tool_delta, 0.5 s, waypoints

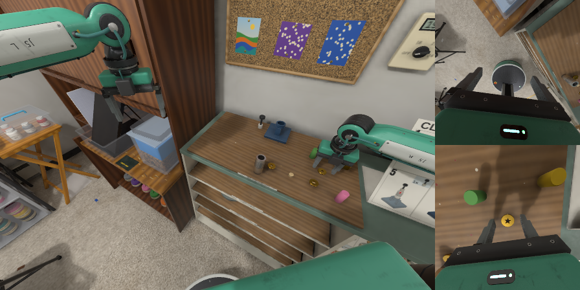R 427 485 394, 7 99 10, 86 -1 -51, 56. L -224 242 397, 0 100 0, 98 0 20, 110. Base. Camera 1381, 0 68 74, 100 0 0

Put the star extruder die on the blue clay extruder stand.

R498500512 L500500500500500500500 B500500500
